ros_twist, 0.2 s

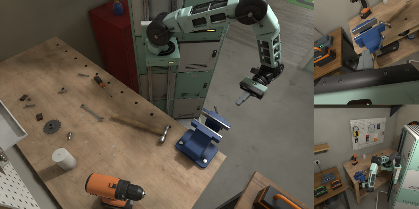R 534 216 145, 54 -74 -40, -83 -53 -14, 0. Camera 1038 -190 826, -61 3 -79, 6 100 -1

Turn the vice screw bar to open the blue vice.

twist: {linear: {x: 0.013, y: -0.010, z: -0.053}, angular: {x: -0.32, y: 0.15, z: 0.49}}
gripper: {position: 0.000}
